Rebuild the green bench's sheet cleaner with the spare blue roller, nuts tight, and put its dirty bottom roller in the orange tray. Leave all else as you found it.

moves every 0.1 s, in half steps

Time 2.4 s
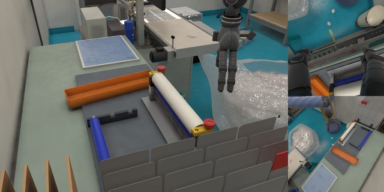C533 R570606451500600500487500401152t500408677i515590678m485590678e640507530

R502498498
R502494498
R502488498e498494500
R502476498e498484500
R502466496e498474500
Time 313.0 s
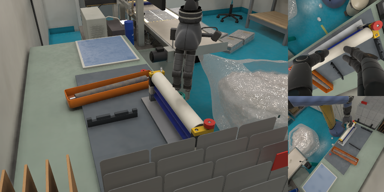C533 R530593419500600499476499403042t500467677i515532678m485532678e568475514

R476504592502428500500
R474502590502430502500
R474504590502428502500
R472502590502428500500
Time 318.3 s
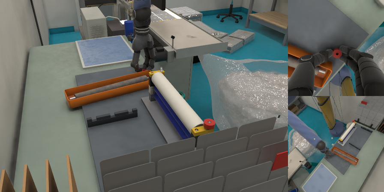C533 R499635517500600500566500575018t500480676i515520677m485521678e588487533

Rm500491498
Rt500511496m500492498
hold
hold
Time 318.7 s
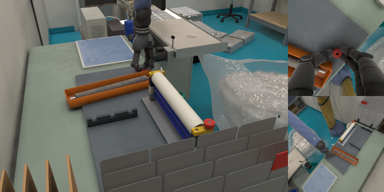C533 R499635517500600499567500575016t500481676i515520677m485520678e589487533

R504494498
R504476496500498500500
R507454491500494500500
R511434471500480500500
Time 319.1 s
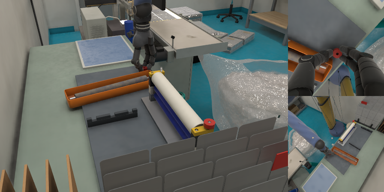C533 R499629515500600499564501577017t500481676i515520677m485520678e591486535

R518424448500466500500
R523426430500456500500
R526432420500450500500
R525438414500446500500
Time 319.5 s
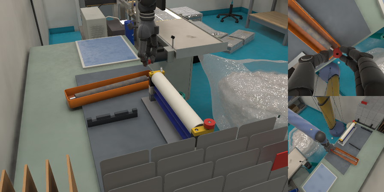C533 R504614501499600499535501594017t500481676i515520677m485520678e596485539

R525444412500444498500
R527446412500444498500
R527444412500444498500
R529444413500444498500
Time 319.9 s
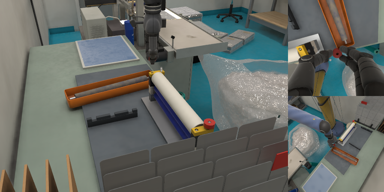C533 R509603483499600500495500600017t500481676i515520677m485520678e596483539

R530444411500444498500
R528448410500444498500
R527456414500446498500
R524474428498454498500
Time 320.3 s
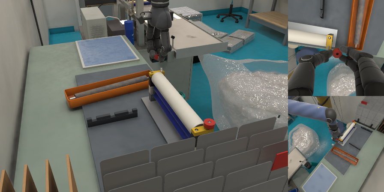C533 R514594467499600500460499592017t500481676i515520677m485520678e592482536

R518492446498464498500
R511506471498480500500
R505510488
R504508498
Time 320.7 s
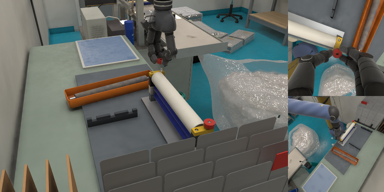C533 R516595459499600500445500584017t500481676i515520677m485520678e589482534

hold
R504496498500500500500
hold
hold
hold
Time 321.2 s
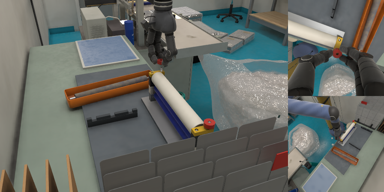C533 R516596459500600499445500584017t500481676i515520677m485520678e589482534

hold
hold
R504498500
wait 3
R504504496
R505510494502500500500
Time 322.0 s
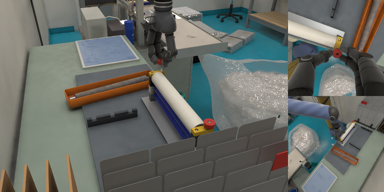C533 R516596459500600499445500584017t500481676i515520677m485520678e589482534

R505508494
R502504496
R502504498
R504504500
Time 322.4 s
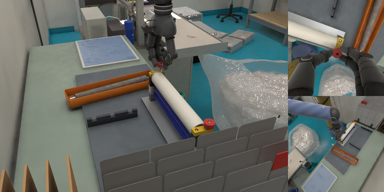C533 R516599459500600500445500584017t500481676i515520677m485520678e588482533

R504504500
R504504498
hold
Re494492495
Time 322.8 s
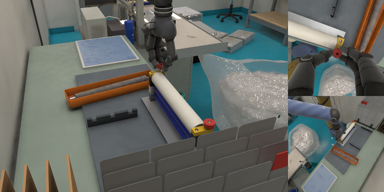C533 R516600459500600500445500584017t500481676i515520677m485520678e587483532

hold
hold
R502496500
R502502502
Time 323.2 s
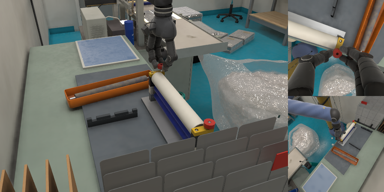C533 R516600459500600500445500584017t500481676i515520677m485520678e587482532

R500508504500504500500
R502506502500524500500
R502500502500546500500
R502498502500570500500i500495499m500494498
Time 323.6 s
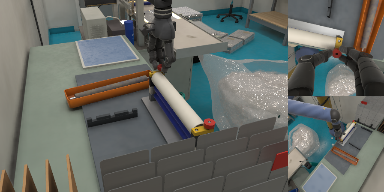C533 R516601459500600500460500592017t500479676i515518677m485519677e587482532

R502498502500588500500
R502498502500596500500
R502498502500598500500
R502498502500598500500
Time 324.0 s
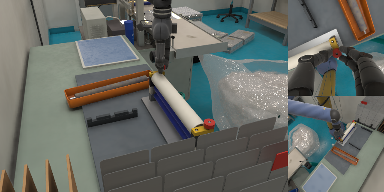C533 R516601459500600500525500597017t500479676i515518677m485519678e587483532

R502498502502598500500
R504498502502598500500
R504498502500596500500
R504498502500596500500
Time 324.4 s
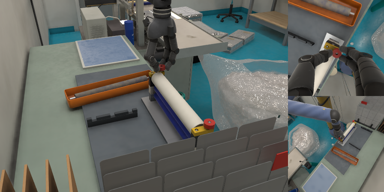C533 R515601459500600500582501557017t500479676i515518677m485519678e588484533

R504498502500596498500
R504498500500596498500
R506498501502598500500
R506496501502596500500
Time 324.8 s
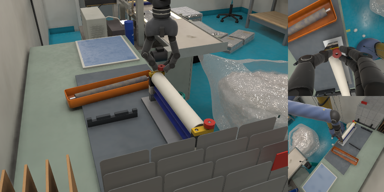C533 R515601460500600500600500499017t500479676i515518677m485519677e588484533

R506496499500596500500
R506498499500594500500
R504496498500596500500
R504496498500596500500
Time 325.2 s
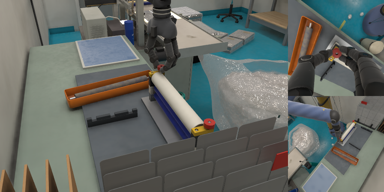C533 R515601460500600500569500428017t500479676i515518677m485519677e588485533

R504496498500596500500
R504498498500596500500
R504498496502596500500t500513495i500494498m500494498
R504498496502596500500
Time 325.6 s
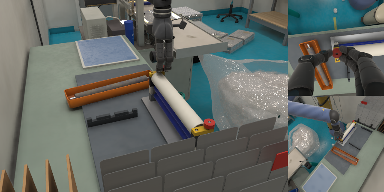C533 R516601460500600500505500400017t500479676i515518677m485519677e588485533

R502498496500594500500
R502496496500594500500
R502496496500596500500
R502496496500596500500
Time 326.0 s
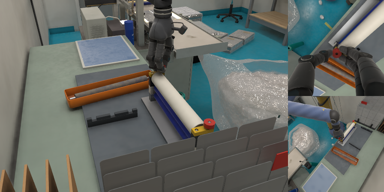C533 R516601460500600500440500420017t500479676i515518677m485519677e588486533

R502496496500596500500
R500496498500596500500
R500496498500594500500
R500496498500594500500
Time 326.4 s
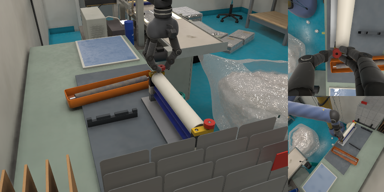C533 R516601460500600500402500478017t500479676i515518677m485519677e588487533

R500496498502594500500
R500496498502584500500
R500496498500570500500m500495499
R500496500500540502500
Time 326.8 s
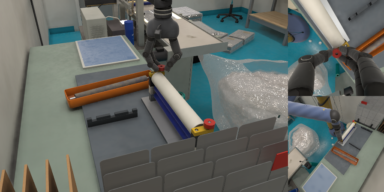C533 R516601459500600500408500538017t500479676i515518677m485519677e588487533

Re494482495
Re492482495
Re492484495
hold
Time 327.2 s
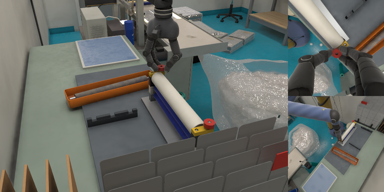C533 R516601459500600500410500544017t500479676i515518677m485519678e589487533

hold
hold
R500494502500498500500t500511496i500496499m500496499
R500490502500494500500t500504499i500498500m500499500
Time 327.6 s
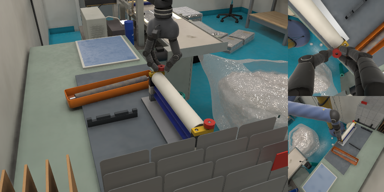C533 R516601459500600500410500544017t500479677i515518677m485519678e589487533

R500490502500492500500t500499500i500501500m500501500
R500492502500488500500t500498500i500502500m500502500
R502492500500470500500t500498499i500503500m500504500
R504494498500450500500t500498499i500504500m500505500
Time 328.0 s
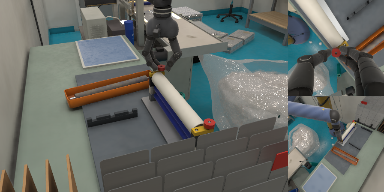C533 R516601460500600500407500537022t500475677i515520678m485520678e589487533

R504496498500426500500t500497499i500505500m500504500
R502496500500410500500i500504500m500503500
R502496500500402500500t500499500
R502498500500402500500i500502500
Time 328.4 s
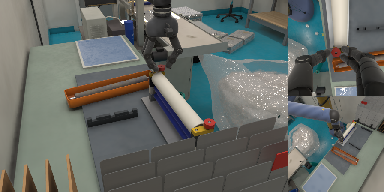C533 R516600460500600500402500481030t500472676i515525678m485525678e589487533

R502498500500402502500
R502496500500402502500
R502496498502400500500
R502496498502400500500
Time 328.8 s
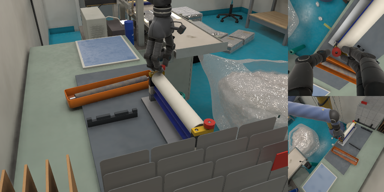C533 R516600460500600500439500421031t500473676i515526678m485526678e589487533

R502496498500402500500e496494500
R504496500500402500500
R502496498500402500500
R502498498500402500500
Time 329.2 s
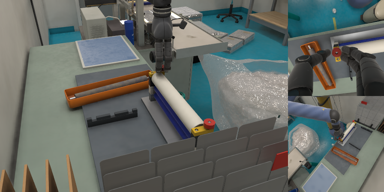C533 R516601460500600500517500401031t500473676i515526678m485526678e588487533

R500496498500402500500
R502496498500402500500
R504496498500402500500
R504496498500402502500
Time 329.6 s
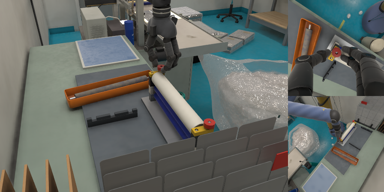C533 R515601460501600500578500437031t500473676i515526678m485526678e588487533

R502496498500402502500
R502496498500402500500
R502496498500402500500
R502498498500402500500e494496497
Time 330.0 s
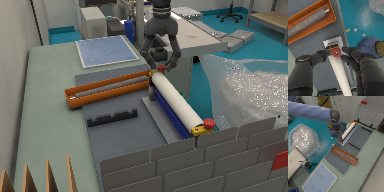C533 R515600460500600500600500505031t500473676i515526678m485526678e588487533

R504498498500402500500
R502494496500402502500
R506496499500402502500
R504496498500404500500
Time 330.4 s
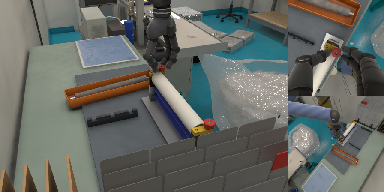C533 R515600459500600500577500563031t500473676i515526678m485526678e588487533

R504496498500402500500
R504496498500402500500
R504498498500402500500
R504498498500402500500
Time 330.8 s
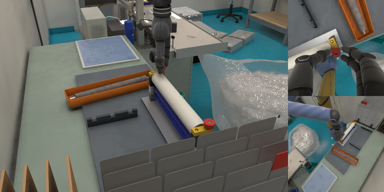C533 R515600459500600500516500599031t500473676i515526678m485526678e588487533

R504496500500406500500
R504496500500418500500e500494502
R504496498500438500500
R502496498500466502500
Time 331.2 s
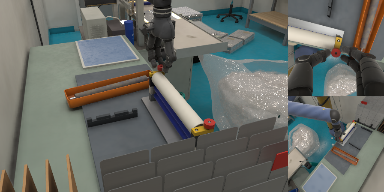C533 R516600460500600500449500586031t500473676i515526678m485526678e588486533

hold
R504496498500500500500
hold
R502496498
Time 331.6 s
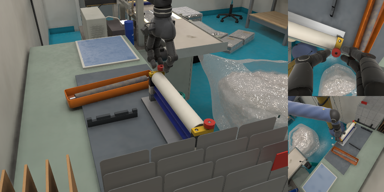C533 R516601459500600500446500584031t500473676i515526678m485526678e588486533

Rt500505500i500495500m500496500
R504498498500504500500i500491500
R504498498500506500500t500505500i500496500m500496500
R502498498500506500500t500499500i500496500m500496500
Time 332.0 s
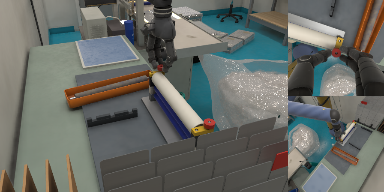C533 R516601459500600500448500585022t500476677i515520678m485522678e588486533

R502496500500508500500i500496500m500496500
R502496500500512500500m500495500
R504496498500522502500t500506498i500499499m500498499
R504496498500542502500t500510497i500497498m500496498
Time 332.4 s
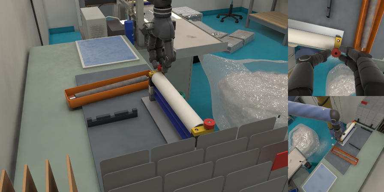C533 R516601460500600500460500591020t500476676i515518678m485519678e588486533

R504496498500562500500t500513496i500494497m500493497
R502496498500580500500i500493497
R500496498500592500500i500492498
R502496500500598500500m500493498
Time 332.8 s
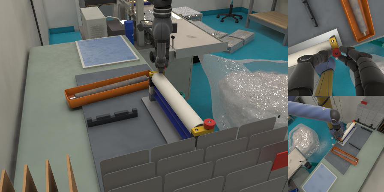C533 R516601459500600500519500598017t500478676i515518677m485518677e588487533

R502496500500596500500
R502496500500596500500i500492497
R502496500500598500500
R502496500500598500500e498498500
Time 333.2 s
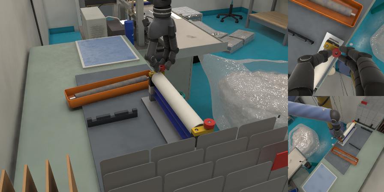C533 R516601459500600500573500568017t500478676i515517677m485518677e588487533

R502496500500596500500
R502496500500596500500
R502496500500596500500
R502496500500596500500
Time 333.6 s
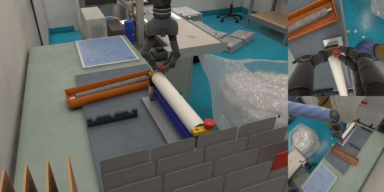C533 R515601460500600500600500495017t500478676i515517677m485518677e588487533

R502496500500596500500
R502496500500598500500
R504496500500598500500e496496500
R504496500500598500500
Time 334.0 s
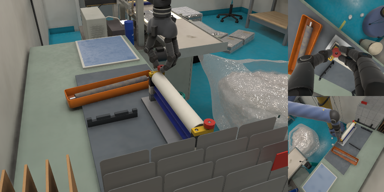C533 R515601460500600500572500430017t500478676i515518677m485518677e588487533

R502496500500598500500
R504498500500596500500
R504496500500596500500
R504496498500596500500
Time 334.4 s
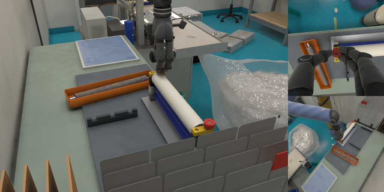C533 R516601460500600500508500400017t500478676i515518677m485518677e589487533

R504498498500596500500
R502496498500598500500
R504496498500598500500
R502498498500598500500
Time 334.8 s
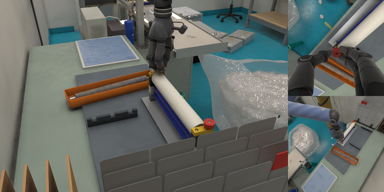C533 R516601460499600500440500420017t500478676i515518677m485518677e589487533

R502496498500598500500
R502496498500596498500e496494500
R502498498500596500500
R502496498500598500500
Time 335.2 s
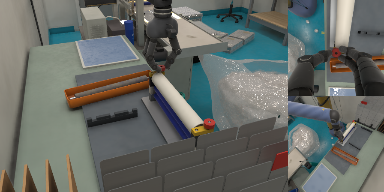C533 R516601460500600500402500478017t500478676i515517677m485517677e589487533

R502496498500598500500
R502498498500592500500
R502496498500578500500
R502496498500556500500
